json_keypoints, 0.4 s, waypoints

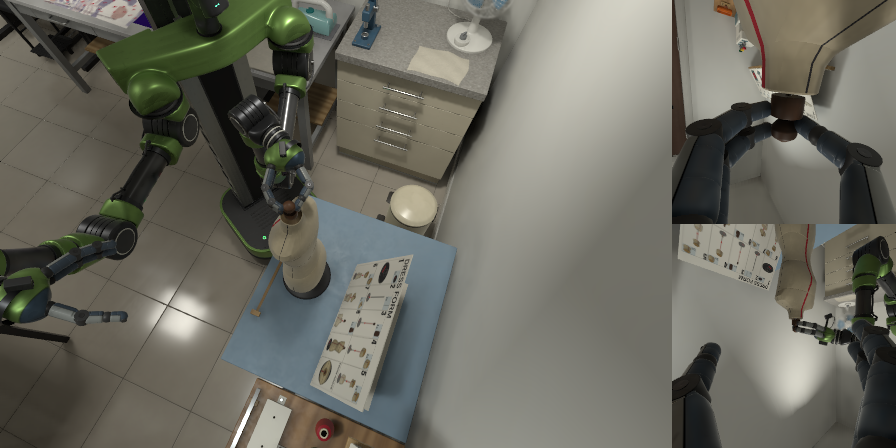R 554 -486 1328, 23 85 -47, -97 22 -9, 126, tips 0 -73 146, 12 72 147, -12 71 147. L 595 -138 1273, 83 -51 -21, 52 85 -1, 19, tips 0 18 143, 12 -19 146, -12 -17 146. Base. Camera 928 -276 1921, -33 27 -91, 62 79 1
{"right": {"points": [525.7, -588.0, 1384.6, 624.7, -501.8, 1334.8, 482.7, -470.0, 1321.8], "thumb": [0.0, -72.9, 145.6], "index": [11.5, 72.4, 146.6], "middle": [-11.5, 71.5, 146.7]}, "left": {"points": [495.0, -76.6, 1298.1, 605.1, -121.3, 1272.8, 585.0, -154.4, 1273.3], "thumb": [0.0, 17.8, 143.3], "index": [11.5, -19.3, 146.1], "middle": [-11.5, -16.7, 145.7]}, "base": [0.0, 0.0, 0.000]}

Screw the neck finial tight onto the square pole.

{"right": {"points": [526.1, -588.1, 1384.5, 625.1, -501.8, 1334.6, 483.1, -470.1, 1321.7], "index": [11.5, 73.2, 146.6], "middle": [-11.5, 71.8, 146.6]}, "left": {"points": [563.4, -21.4, 1298.4, 608.7, -130.3, 1273.0, 585.4, -137.2, 1272.9], "thumb": [0.0, -1.5, 135.4], "index": [11.5, 0.2, 138.8], "middle": [-11.5, -1.2, 140.0]}}
